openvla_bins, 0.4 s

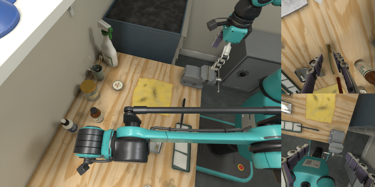R 303 -150 593, -4 47 88, 26 -85 47, 116. L -125 228 582, -1 43 90, -91 -38 17, 38. Camera 1498, 4 -47 -88

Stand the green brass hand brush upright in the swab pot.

128 128 128 128 128 128 255 125 129 130 128 127 125 83
